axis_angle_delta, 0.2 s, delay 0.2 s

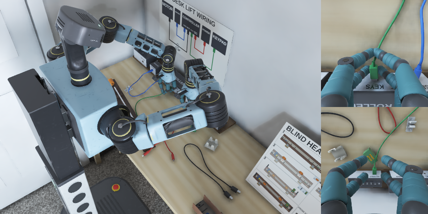R 467 -98 151, 0 0 -100, 0 100 0, 23, tips 19 -20 131, 19 20 131, -19 20 131, -19 -20 131. L 525 145 38, -5 0 -100, 0 100 0, 0, tips 19 4 132, 19 -6 132, -19 -14 131, -19 12 131. Base. Camera -211 -781 1142, 42 55 -72, 80 -60 0

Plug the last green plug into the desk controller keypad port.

right position: 0.2 0.0 -0.1; rotation: 0.07 1.00 -0.05 0.1; thumb: 0.0 0.0 0.0; index: 0.0 0.0 0.0; middle: 0.0 0.0 0.0; ring: 0.0 -0.1 0.0
left position: 0.9 0.0 0.0; rotation: -0.09 -0.99 0.05 0.7; gripper: 0.5; thumb: 0.0 1.2 -0.1; index: 0.0 -0.9 -0.2; middle: 0.0 -0.2 -0.1; ring: 0.0 0.4 -0.1
base: 0.0 0.0 -0.1
